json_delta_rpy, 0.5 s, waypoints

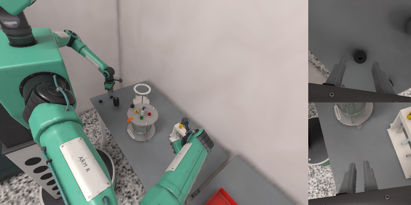R 489 -435 274, 4 50 -86, 100 -8 0, 13. L 439 322 53, 0 -1 -100, -67 -74 1, 47. Base. Camera 132 -666 895, 47 57 -67, 83 -54 12

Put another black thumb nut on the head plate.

{"right": {"position": {"x": -0.3, "y": 0.1, "z": 0.2}}, "left": {"position": {"x": 1.2, "y": -2.0, "z": -37.0}, "rotation": {"roll": 0.8, "pitch": 0.0, "yaw": 0.9}}}
